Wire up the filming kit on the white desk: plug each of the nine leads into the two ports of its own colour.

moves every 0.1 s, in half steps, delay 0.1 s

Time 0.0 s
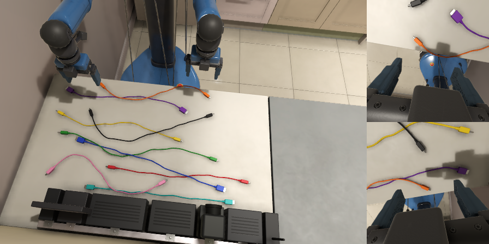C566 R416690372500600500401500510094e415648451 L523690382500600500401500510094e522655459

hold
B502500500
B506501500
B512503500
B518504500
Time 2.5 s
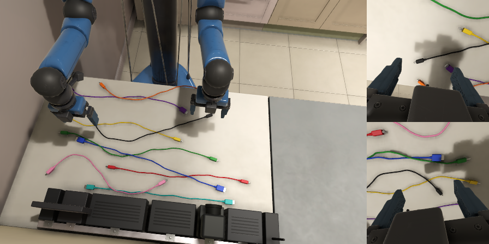C566 R419690333500600500401500511094e419648411 L527690342500600500401500510094e526655419

R505498472486522502460 L513498455486476500460
R507498460481526504500 L517498436482470500500
R507500453479528506460 L521500422480470498500
R508502451481530508460 L522502416478468497460
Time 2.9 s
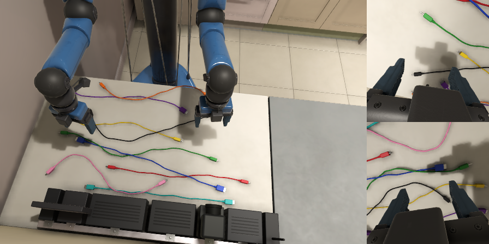C566 R420690326496599488404500528070e420648411 L530690330501599488400500491077e527654415

R508508449481530508460 L522508414478468496460
R508516449481530508500 L522516416481468494467
R506526450481530510500 L522524418481468494500
R507534453481528512500 L522532418479470492500
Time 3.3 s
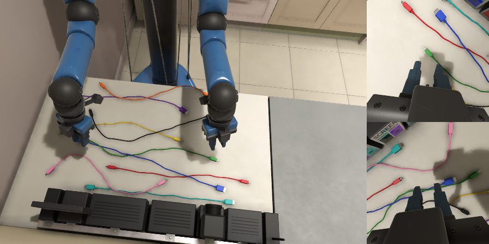C566 R422693314486596476413500550023e423647408 L534693311509596475406500467022e527651406

R507536453483528512500 L519536422479470490500
R507534457483528512500 L518532428481470490500
R506524468487522511500 L514524447485474492500
R504516480491516507500 L508514467489482495500
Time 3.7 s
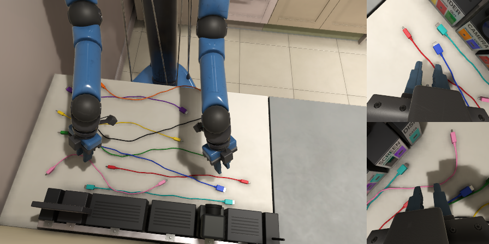C566 R423701304471590469426500567023e427643402 L539700295523591465416500446022e526646396

R501506492 L502506486494492495500
R500500500498502502500 L500500498498498498500
L500498502
hold
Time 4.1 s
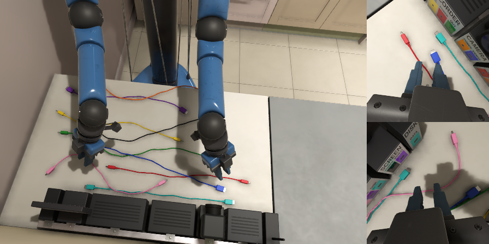C566 R424702302467589468430500571023e429641399 L539702292527589463419500441022e525645393

hold
hold
R500498500
hold
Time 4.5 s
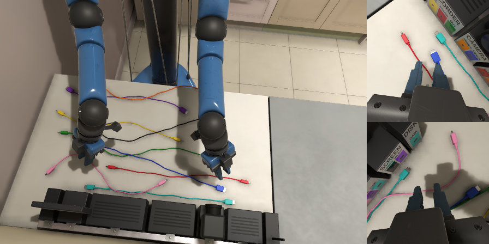C566 R424702302467589468430500571023e429641399 L539702292527589463419500441022e525645393

Re500508500 Le500508500
hold
Re500516502 L500498500e500516500
Re500520502 Le500520500
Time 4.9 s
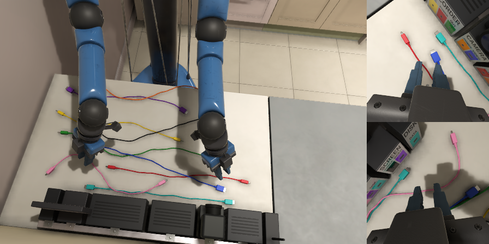C566 R424702302467589468430500571023e429642400 L539702292527589463419500441022e525646393

Re500524502 Le500522500
Re500524500 Le500524500
Re500528500 Le500526500
Re500530500 Le500528498
